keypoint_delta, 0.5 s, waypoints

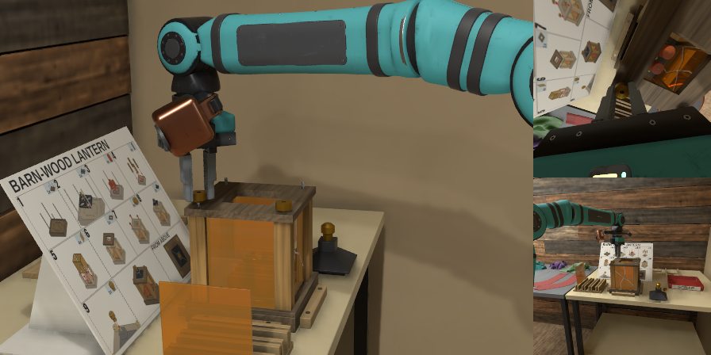R -110 307 1138, 0 100 0, 92 0 39, 23. Camera 518, 0 24 97, 100 2 0

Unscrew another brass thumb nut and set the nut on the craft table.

R502463505508499508492499493
